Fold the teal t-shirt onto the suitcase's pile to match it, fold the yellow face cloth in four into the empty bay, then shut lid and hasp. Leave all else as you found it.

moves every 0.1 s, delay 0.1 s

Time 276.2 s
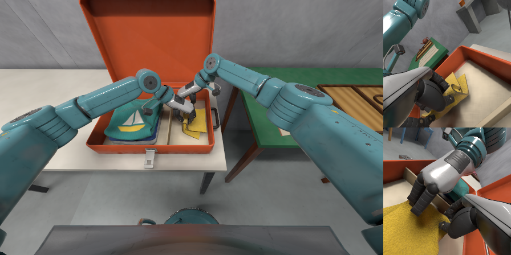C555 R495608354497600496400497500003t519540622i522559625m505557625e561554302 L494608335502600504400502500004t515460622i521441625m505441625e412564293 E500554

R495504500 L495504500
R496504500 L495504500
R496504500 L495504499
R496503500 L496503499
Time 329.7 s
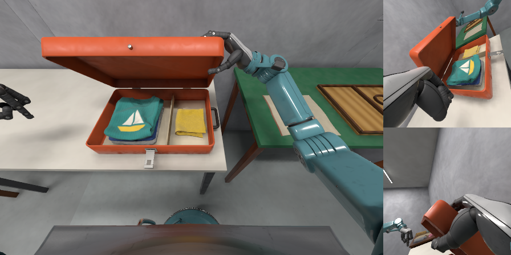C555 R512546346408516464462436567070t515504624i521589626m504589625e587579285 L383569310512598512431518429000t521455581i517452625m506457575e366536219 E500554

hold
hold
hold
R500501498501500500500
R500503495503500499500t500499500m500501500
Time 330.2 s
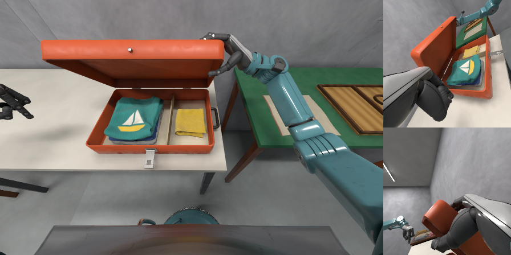C555 R512547345409518463461435565070t515504624i521589626m504589625e587580285 L383569310512598512431518429000t521455581i517452625m506457575e366536219 E500554

R500506493504500499500
R500506492504500499500i500501500
R500507491505499499500
R501508490506499499500m500501500
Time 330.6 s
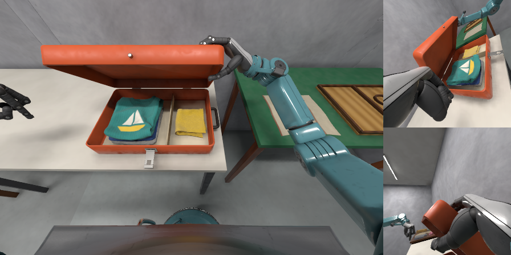C555 R512549342409521464460432562071t515503624i521589626m504590625e588582283 L383569310512598512431518429000t521455581i517452625m506457575e366536219 E500554

R501509489506500498500
R501510489506500498500i500501500
R500510488507499498500
R500512488508499498500t500499500m500501500
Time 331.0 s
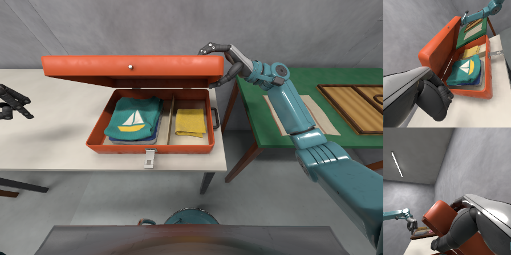C555 R513553337410527466458427555073t515503624i521590626m504590625e589585279 L383569310512598512431518429000t521455581i517452625m506457575e366536219 E500554

R500512488508500498500
R501513488507500498500i500501500
R501514488507500498500e506505491
R500514488508500498500m500501500
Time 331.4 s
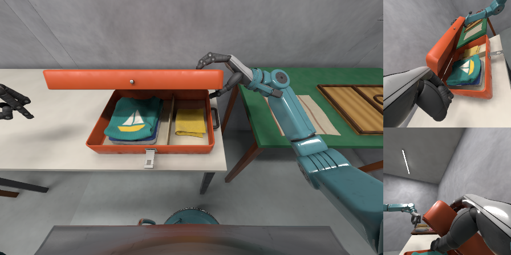C555 R513558333410532469456423547074t515502624i521591626m504591625e590587276 L383569310512598512431518429000t521455581i517452625m506457575e366536219 E500554

R500515488509500498500
R501515489509499498500t500499500i500501500
R501516489508500498500
R500516489508500498500m500501500
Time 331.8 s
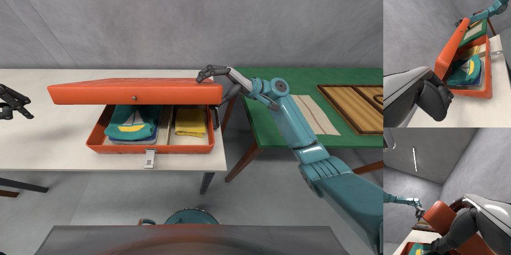C555 R513565328411538474454419537076t515501624i521592626m504592625e592590272 L383569310512598512431518429000t521455581i517452625m506457575e366536219 E500554

R500516490508500498500
R500516491508500498500i500501500m500501500
R500517491508500498500
R500516492508500498500i500501500m500501500
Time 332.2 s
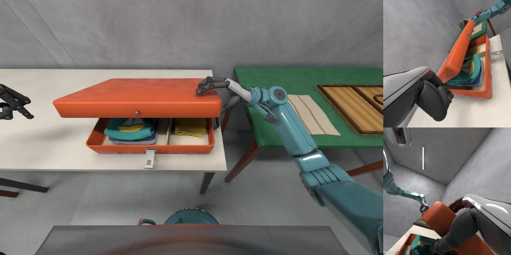C555 R513572324412543479452417528078t515499624i521592626m504593625e592593267 L383569310512598512431518429000t521455581i517452625m506457575e366536219 E500554

R500515493508500498500
R500515494507501498500i500501500m500501500
R501515494507501498500
R501514495507500498500t500501500i500501500m500501500
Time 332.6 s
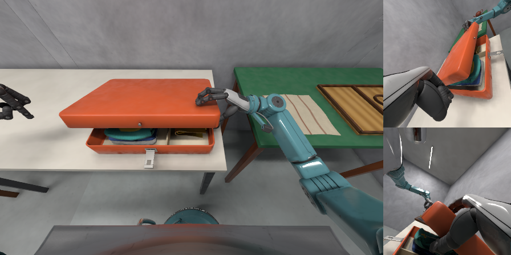C555 R513579321413548485450415519079t515499624i521593626m504593625e592596263 L383569310512598512431518429000t521455581i517452625m506457575e366536219 E500554

R500513495506500498500t500501500
R500513496505501498500t500500501m500501500e503501494
R500512496505501498500e503501495
R500510497505500499500e501502496
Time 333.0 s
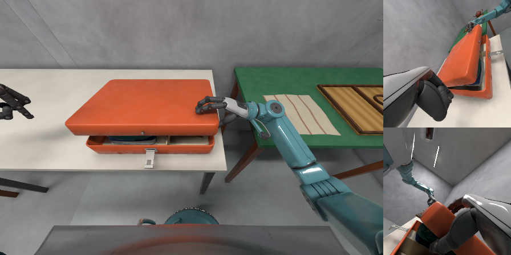C555 R514585319415551491448415511081t515498624i521594626m504594625e593597260 L383569310512598512431518429000t521455581i517452625m506457575e366536219 E500554

R500508498504500499500t500502500
R500507498503500499500t500503500
R501504499
R503501500t500503500
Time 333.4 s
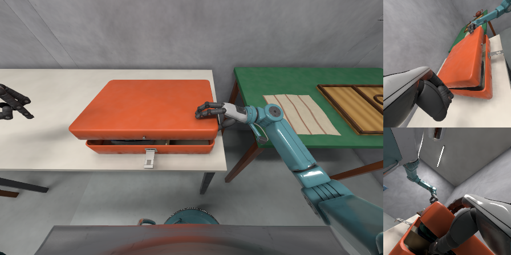C555 R514589318415553494447415506082t515497624i521594626m504595625e593598258 L383569310512598512431517429000t521455581i517452625m506457575e366536219 E500554

R504499500
R505500500t500503500
R506500500
R506500500t499503500
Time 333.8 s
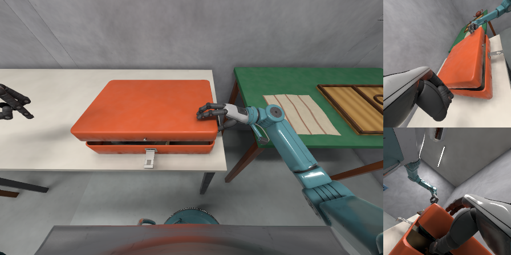C555 R515590318415553494447415506081t515499624i521594626m504595625e594598258 L383569310512598512431518429000t521455581i517452625m506457575e366536219 E500554

R507499500
R507499500
R507500500t500502501
R507500500
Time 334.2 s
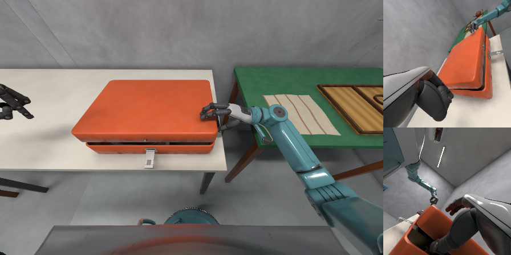C555 R518589318415553494447415506080t515499624i521594626m504595625e595598257 L383569310512598512431518429000t521455581i517452625m506457575e366536219 E500554

R507500501
R507500500t500501500
R506500500t500499500
R505500500
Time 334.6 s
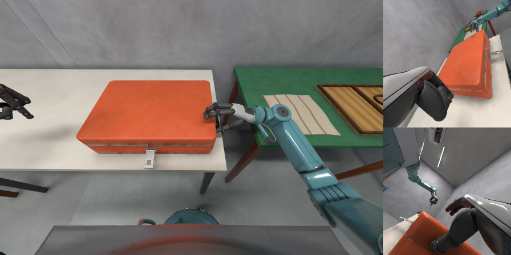C555 R521589318415553494447415506079t515501625i521594626m504595625e596597257 L383569310512598512431518429000t521455581i517452625m506457575e366536219 E500554

R504501500t500498500
R504500500
hold
hold
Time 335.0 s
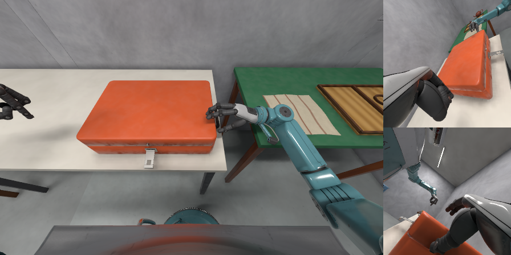C555 R523590318415553494447416506081t515499625i521594626m504595625e597597257 L383569310512598512431518429000t521455581i517452625m506457575e366536219 E500554

hold
R501501495501501500500
R503501489502501500500t500501500
R504501484503501500500t500503500i500498500m500498500
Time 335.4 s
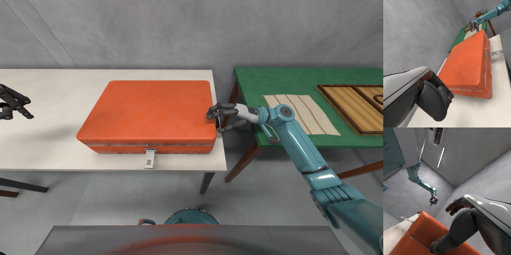C555 R523590317415553495447416506081t515498625i521594626m504595625e598597256 L383569310512598512431517429000t521455581i517452625m506457575e366536219 E500554

R504501483503501500500t500501500i500499500m500499501
R503502482503502500500t500503500i500498500m500498500
R501502481503502500500t500508501i500495501m500496500
R500503480504502500500t500501500i500499500m500499500
